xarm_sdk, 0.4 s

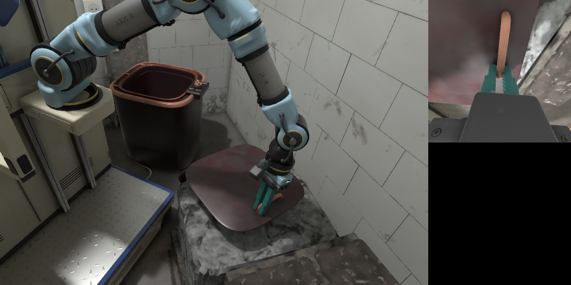R 202 -689 93, -16 8 -98, -51 -86 1, 10. Camera -300 -754 702, 71 31 -63, 44 -90 6
arm.set_servo_cartesian([201.6, -688.7, 92.7, 179.2, 10.5, -30.7])
arm.set_gripper_position(102)

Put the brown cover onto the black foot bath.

arm.set_servo_cartesian([269.8, -613.7, 120.3, 179.7, 10.4, -36.8])
arm.set_gripper_position(4)
